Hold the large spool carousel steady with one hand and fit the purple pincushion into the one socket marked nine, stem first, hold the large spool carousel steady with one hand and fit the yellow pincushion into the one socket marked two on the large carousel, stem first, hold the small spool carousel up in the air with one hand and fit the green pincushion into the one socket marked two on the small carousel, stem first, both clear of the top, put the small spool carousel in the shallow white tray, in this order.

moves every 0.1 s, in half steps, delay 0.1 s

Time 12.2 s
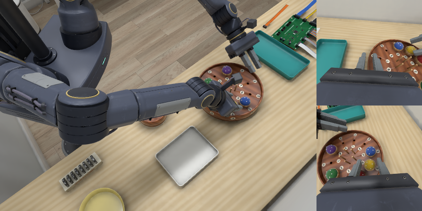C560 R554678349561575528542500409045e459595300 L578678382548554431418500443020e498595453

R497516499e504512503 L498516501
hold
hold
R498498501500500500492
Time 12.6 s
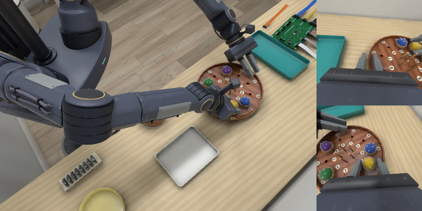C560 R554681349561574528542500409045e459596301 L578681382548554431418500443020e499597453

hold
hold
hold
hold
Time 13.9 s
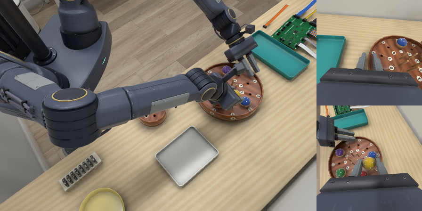C560 R552661351559574533549500413039e453590294 L578681382548554431418500443020e499597453

R475496520500464500500
R473498521500462500500
R473498521502464499500 L496498502
R473498521502464499500
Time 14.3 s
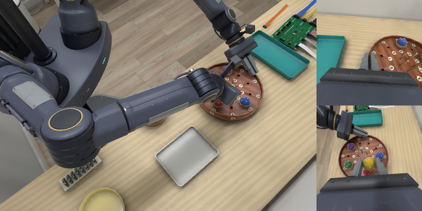C560 R547660355548574547570500429038e452600289 L578681382548554431418500443006e498597453

R472498519500462500500
R474500519500462500500
R472500519500464500500
R470498520500464500500
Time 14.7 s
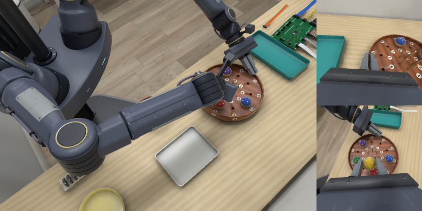C560 R541660360533574559587500451038e453608289 L578681382547555431417500444005e498597453

R472498519500464500500
R474504519500464500500
R476524515500470500500
R481544510500478500500
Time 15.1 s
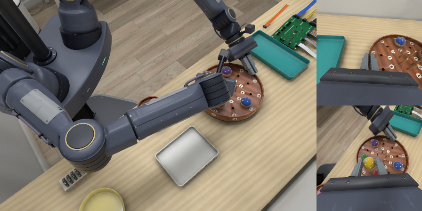C560 R536661363516574565597500476038e455613292 L578681382547555431417500444005e499597453

R489552506500488500500
R496544502
R497526499
hold
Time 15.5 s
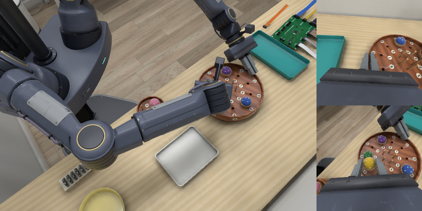C560 R534672365511574566599500484038e456619294 L578681382547555431417500444005e498597453

hold
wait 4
R499498498
hold
hold
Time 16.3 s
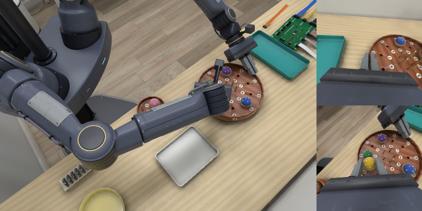C560 R534672364511574566599500483038e456619294 L578681382547555431417500444005e499597453

hold
R500502496
R502508490
R502508490
R500508496
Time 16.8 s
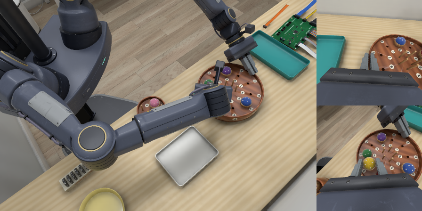C560 R535673363511574566599500483038e456620294 L578681382547555431417500444005e498597453

R498508501
R498510501
R497508499
R497508499
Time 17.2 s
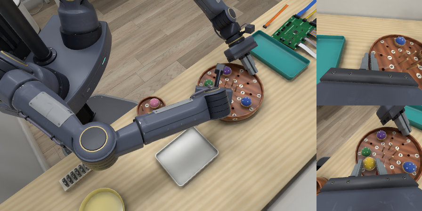C560 R535675363511574566599500483038e456621294 L578681382547555431417500444005e498597452

hold
hold
hold
R498508501
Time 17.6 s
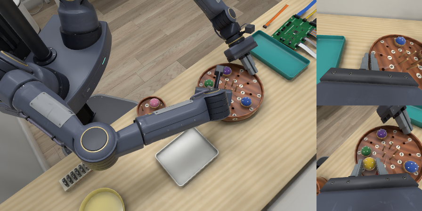C560 R535676363511574566599500483038e456622294 L578681382547555431417500444005e498597452

R498518501
R497520499
R497516499500500500510
R497510499500500500507
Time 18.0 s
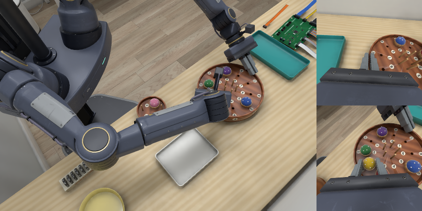C560 R535680363511574566599500483038e456624295 L578681382547555431417500444005e499597453

hold
hold
hold
hold
